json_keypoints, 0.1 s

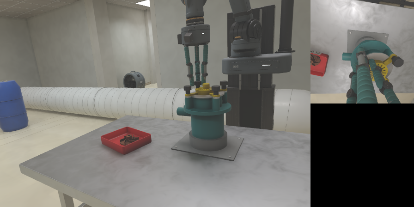R 472 -96 988, -1 0 -100, -76 65 1, 33. Camera 1204 192 1104, -81 -54 -23, -54 84 -9
{"arm": {"points": [473.3, -96.3, 1108.1, 492.5, -113.6, 988.0, 452.3, -78.9, 988.3]}}

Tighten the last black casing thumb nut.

{"arm": {"points": [473.4, -96.9, 1108.0, 498.9, -101.5, 987.9, 446.8, -91.1, 988.2]}}
